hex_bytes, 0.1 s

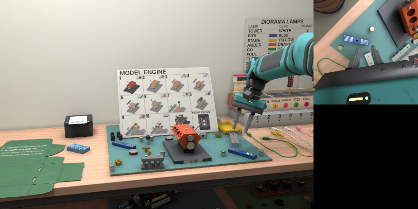R 310 365 1076, -28 96 -5, -93 -25 27, 32. Camera 473, 0 24 97, 100 1 0

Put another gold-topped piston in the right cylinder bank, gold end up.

7F771F84C8937958BBB4F
